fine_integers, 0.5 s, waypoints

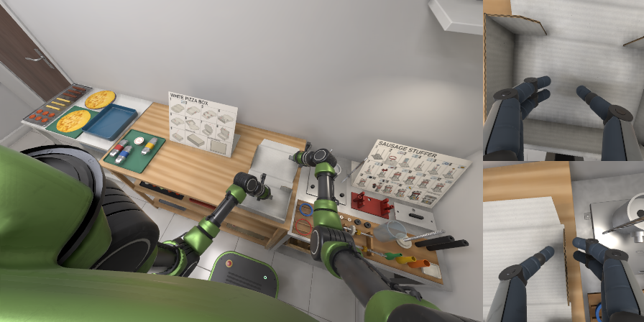R 705 -108 919, 47 -1 -88, -2 -100 0, 28, tips 0 -23 146, 12 22 146, -12 22 146. L 464 48 881, 27 5 -96, 0 -100 -5, 39, tips 0 29 145, 12 -27 146, -12 -28 146. Base. Camera 100 22 1736, 52 17 -84, 32 -95 0
70541,-10770,91854,30440,-297,7533,2779,0,-2285,14553,1151,2202,14646,-1152,2207,14634,46415,4757,88140,-30624,90,-4219,3902,0,2859,14545,1152,-2736,14625,-1151,-2770,14645,0,0,0

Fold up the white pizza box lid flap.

70477,-10778,91898,30440,-297,7533,2809,0,-2318,14560,1152,2163,14711,-1151,2152,14676,46342,4811,84943,-30639,102,-4243,3899,0,2884,14550,1152,-2727,14615,-1151,-2781,14638,15,-47,-1
